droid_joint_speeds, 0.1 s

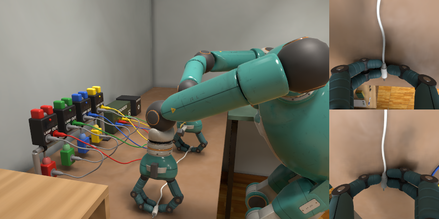R joints 128 1 -88 68 99 -86 104, 379 193 0, -2 -15 -99, 98 -18 1, 9, tips 0 -14 129, 12 13 129, -12 12 131. L joints 117 114 -111 109 89 -65 19, 403 537 0, 2 14 -99, -100 1 -2, 8, tips 0 14 129, 12 -12 129, -12 -12 131. Torso joints 345. Base. Camera 247 1044 414, 25 -93 -29, -97 -26 0

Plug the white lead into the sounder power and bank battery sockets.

[0.00, 0.00, 0.00, 0.00, 0.00, 0.00, 0.00, 0.96, 0.000, -0.012, 0.001, 0.000, -0.012, -0.001, 0.000, 0.020, 0.001, 0.00, 0.00, 0.00, 0.00, 0.00, 0.00, 0.00, 0.97, 0.000, 0.011, 0.000, 0.000, 0.017, 0.000, 0.000, -0.015, -0.004, 0.000, 0.000, 0.000, 0.00]
